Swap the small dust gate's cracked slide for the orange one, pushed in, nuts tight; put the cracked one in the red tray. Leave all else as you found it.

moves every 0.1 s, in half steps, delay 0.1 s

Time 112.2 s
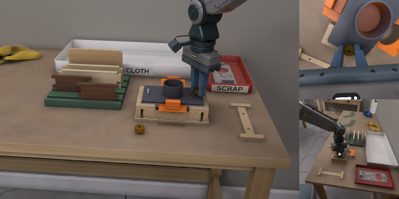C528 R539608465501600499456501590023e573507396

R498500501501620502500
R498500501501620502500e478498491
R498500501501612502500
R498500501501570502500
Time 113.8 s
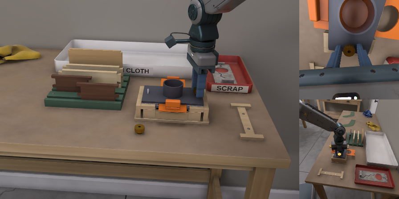C528 R538608465500600499471501596034e572507396

R500500500502382499500
R500500500500380497500
R502500499499380498500e533508515
R502500499499380498500
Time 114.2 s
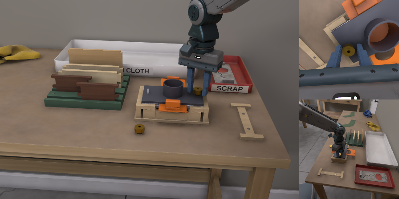C528 R538608465501600500404501526034e580508399

R503500500500382500500
R500500500500382500500
R500502500499380498500
R500500500499380498500e537514520
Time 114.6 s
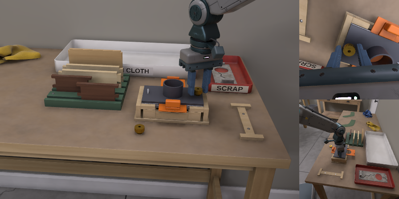C528 R539608465500600500419500441034e586510402

R500500500500382500500
R502500499500382500500
R499500498500380500500
R499500498502380499500e537524520
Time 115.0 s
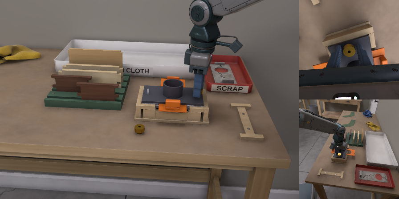C528 R539608465500600500495500400034e594514406

R500500500502382499500
R500500500500382500500
R500500500500380500500
R500502500500380500500
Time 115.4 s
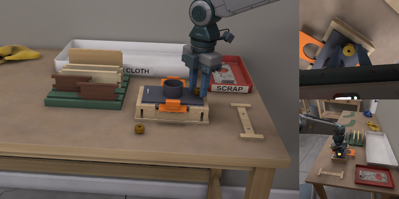C528 R539608465499600500575500434034e602519410

R500500500500390500500e531532522
R500500500502430499500
R500500500502482499481
R499500498500546500500
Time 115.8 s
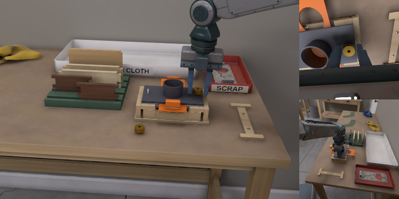C528 R539608465499600500600501491034e606524413

R500500500498596501500
R500500500498616501500e471472481
R500500500500620500500
R501500502500620500500
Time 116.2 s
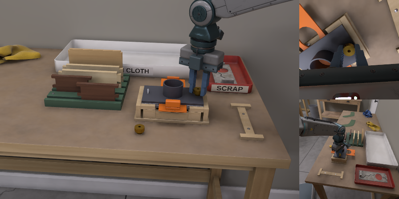C528 R539608465499600500572500431024e599518409

R500500500500620500500
R500500500500620500500e469478481
R500500500500620500500
R500500500501618502500
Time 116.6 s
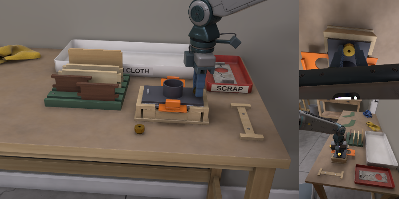C528 R539608465500600500490500400023e592513405

R500500500501618502500
R500500500501620502500
R500500500500620500500e472490486
R500500500500620500500
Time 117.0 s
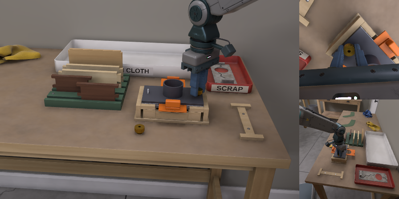C528 R539608465500600500423500437023e586510402

R500500500501620502500
R500500500501618502500
R500500500501618502500
R500500500501620502500
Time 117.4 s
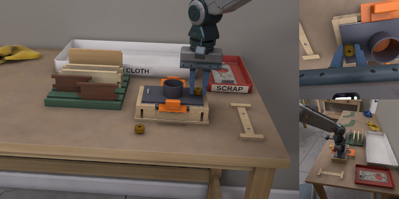C528 R539608465501600500402501521023e579508399

R500500500501620502500
R500500500501620502500e478496491
R498500501501620502500
R498500501501618502490
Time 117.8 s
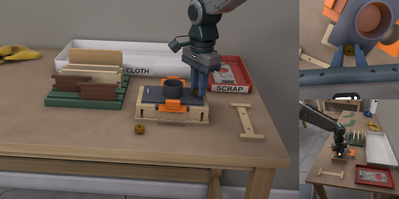C528 R539608465501600499466501594023e572507396

R498500501501618502500
R498500501503620500500
R498500501503612500500
R498500501503570500500
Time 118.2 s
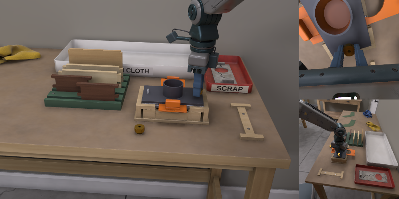C528 R538608464500600499542501591023e567507394

R498500501503516500511
R498500501503454500500e518500504
R501500502500406500500
R503498500499384498500
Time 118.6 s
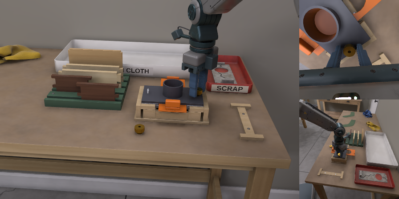C528 R538608465500600500556500583034e566507394

R502500499500380500500
R500500500500380500500
R503500500500380500500
R500500500500380500500
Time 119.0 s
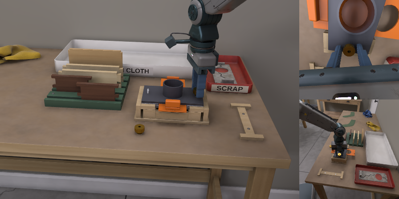C528 R538608465500600500471501596034e572507396

R500500500502380499500e532504513
R500500500500382497500
R502502499499382498500
R500502500499380498500
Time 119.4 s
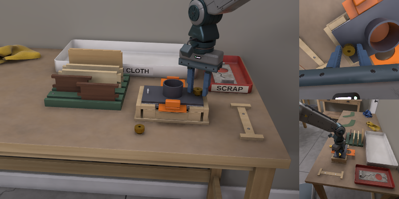C528 R538608465501600500404501527034e580508399

R502500499500380500500
R500498500500382500500e536510515
R500500500499382498500
R500500500499380498500
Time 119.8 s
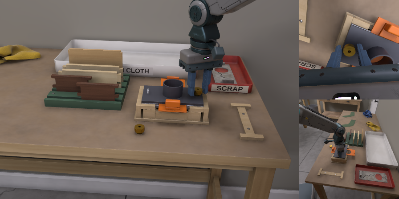C528 R539608465500600501413500451034e585509401

R499500498500380500500
R502500499500380500500e539518519
R500500500500382500500
R500500500500382500500
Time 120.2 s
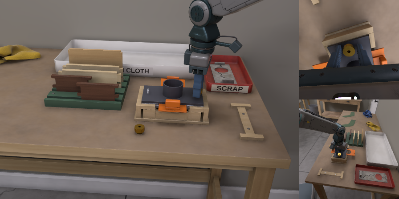C528 R539608465500600500485500401034e593513405

R499500498502380499500
R500500500502380499500e537528523
R500502500500382500500
R501502502500382500500
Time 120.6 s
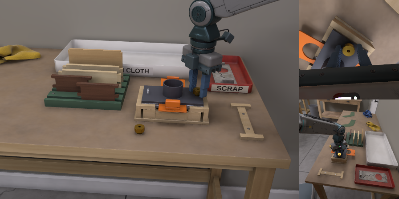C528 R539608465500600500568500426034e600518410

R500500500502388499500
R500500500502430499500
R502500499500476500500
R499500498
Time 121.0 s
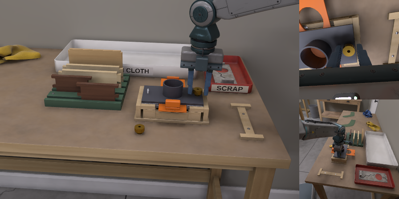C528 R539608465500600500600500491034e606523413

hold
R500500500500508500481
R500500500500550500500
R500500500498594501500e478478487
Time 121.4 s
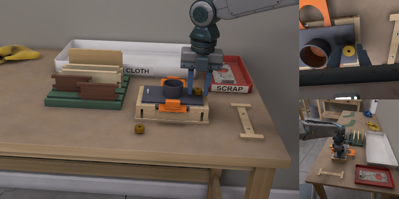C528 R539608465500600500599500486024e604522412

R500500500498616501500
R501500502500620500500
R501500502500620500500
R501500502500614500500e471478481
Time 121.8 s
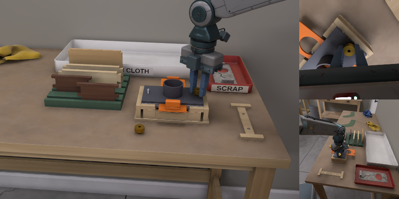C528 R539608465499600500563500423023e599517409

R501500502500586500500
R500500500500556500500
R502500499500542500500
R502500499500540500500
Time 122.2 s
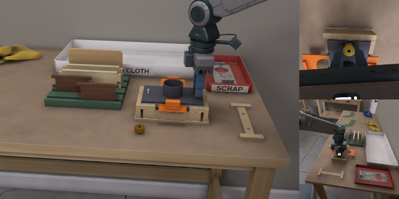C528 R539608465500600500503500400023e594514406

R502500499500540500500
R502500499500544500500
R502500499500572500500
R502500499500602500500
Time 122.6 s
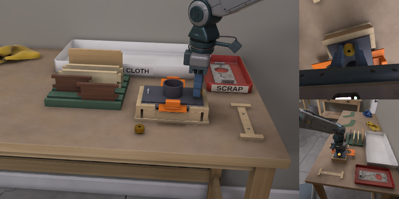C528 R539608465500600500465500406023e589511404

R502500499501616502500e472488486
R502500499501618502500
R502500499498620501500
R502500499498620501500
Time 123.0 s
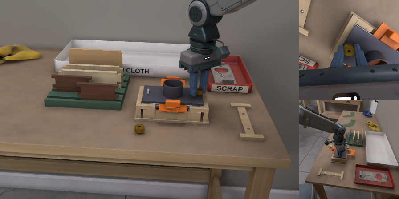C528 R539608465500600501411501455023e585509402

R499500498500618500500
R499500498501618502500
R499500498501620502500e476494488
R499500498501620502500
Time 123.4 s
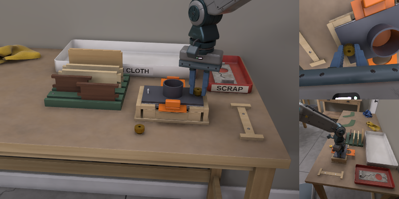C528 R539608465501600500414501552023e576507398

R500500500501620502500
R498500501501620502500
R498500501501620502500
R498500501501618502500
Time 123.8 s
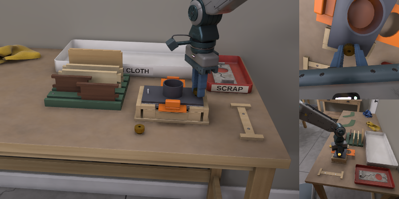C528 R539608465501600499477501597023e571507396

R497498502503618500500e479498488
R497498502503612500500
R498498501503570500500
R500498503503522500511
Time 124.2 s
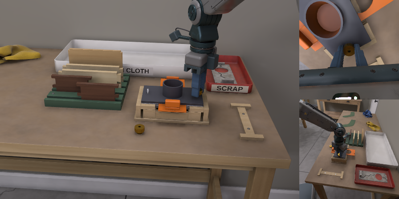C528 R538609464500600499559501580023e566507394

R500498503503486500500
R500498503503468500500
R500500500500460500500
R499502498500460500500
